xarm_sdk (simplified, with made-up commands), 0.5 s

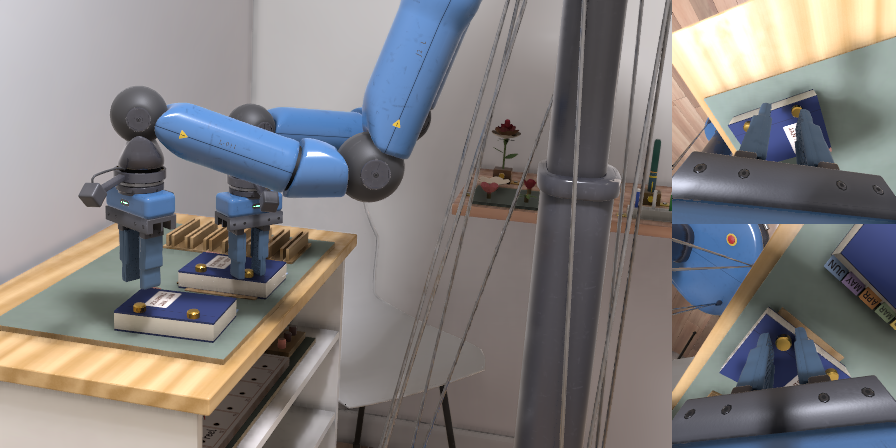R 382 143 914, 0 0 -100, 70 71 0, 27. L 479 354 962, 0 0 -100, 84 -55 0, 30. Base. Camera 11 1573 1412, 16 -95 -27, -98 -17 4
right.set_servo_cartesian([381.9, 143.2, 914.0, -179.8, 0.1, 135.3])
right.set_gripper_position(244)
left.set_servo_cartesian([478.7, 353.7, 961.6, 179.9, 0.1, 56.9])
left.set_gripper_position(275)
base.move(0.0, 0.0, 0.0)

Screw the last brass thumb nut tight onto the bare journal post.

right.set_servo_cartesian([381.8, 143.1, 914.4, -179.9, 0.1, 199.0])
left.set_servo_cartesian([478.6, 353.7, 961.6, 179.9, 0.1, 56.9])
base.move(0.0, 0.1, 0.0)
